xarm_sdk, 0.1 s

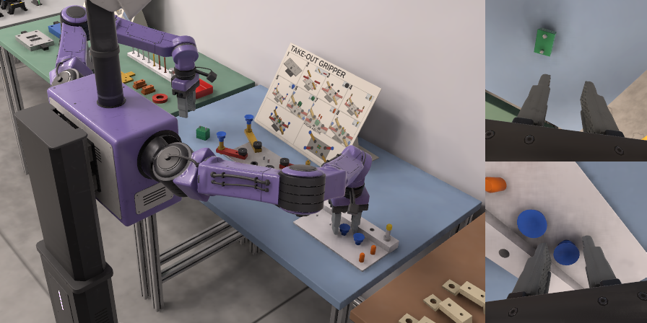R 479 -414 878, 0 0 -100, -83 56 0, 42. L 444 242 971, 1 0 -100, -91 -42 0, 40. Base. Camera -562 -1171 1938, 55 62 -56, 75 -66 1
right.set_servo_cartesian([478.9, -413.9, 878.4, -179.9, 0.0, -123.9])
right.set_gripper_position(378)
left.set_servo_cartesian([444.3, 241.9, 970.6, -179.7, -0.2, -65.4])
left.set_gripper_position(364)
base.move(0.0, 0.0, 0.0)

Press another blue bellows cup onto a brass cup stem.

right.set_servo_cartesian([478.9, -413.7, 878.6, -180.0, 0.0, -124.0])
left.set_servo_cartesian([444.1, 242.2, 970.8, -179.8, -0.2, -65.4])
base.move(0.2, 0.1, 0.0)
